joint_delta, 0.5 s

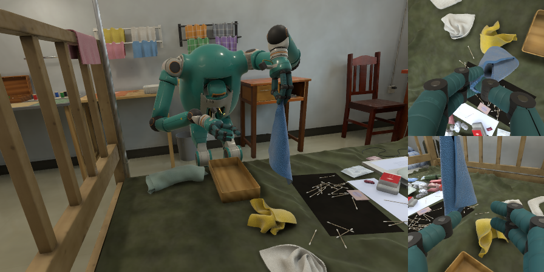R joints 40 29 -19 115 13 -32 104, 594 -68 290, 83 51 -21, 52 -85 1, 36, tips 0 -27 145, 12 26 146, -12 26 146. L joints 113 38 -47 65 62 -91 51, 721 71 439, 37 -11 -92, -93 -13 -36, 0, tips 0 3 144, 12 1 146, -12 -1 146. Torso joints 301. Base. Camera 1448 -365 597, -93 19 -32, 22 97 -6

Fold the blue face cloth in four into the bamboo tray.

R500500500500500500500501t500500500i500500500m500501500 L500499500500500500501501t500473482i500522486m500522486
